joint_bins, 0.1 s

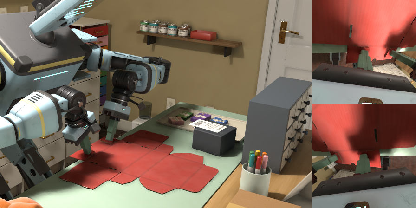R joints 105 43 -72 126 86 -79 77, 412 -81 22, -1 40 -92, 5 -91 -40, 0. L joints 114 39 -83 127 84 -72 90, 404 50 22, 2 -40 -91, 5 -91 40, 0. Torso joints 298. Base. Camera 1267 -1124 622, -48 82 -31, 85 52 6

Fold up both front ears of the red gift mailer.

129 128 129 128 129 127 128 0 129 128 129 128 129 127 129 0 128 128 128 128
